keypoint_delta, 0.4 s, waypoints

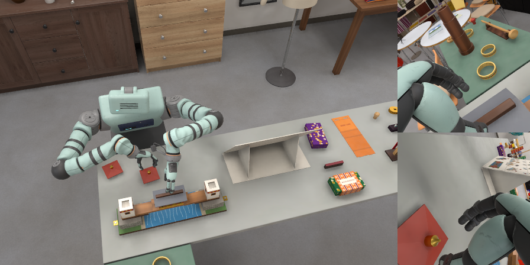R -243 1365 897, 11 95 -29, 93 0 37, 47, tips 13 10 105, 18 69 105, 3 69 105. L -128 1216 708, -25 96 -10, -24 4 97, 47, tips 12 -10 104, 18 -69 105, 3 -70 106. Base. Camera 1445, 0 78 63, 100 0 0

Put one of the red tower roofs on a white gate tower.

R501505500495501498504500501t500500500i500500500m500499500 L467457559487499426509462430t500500500i500500500m500499500 B500500500
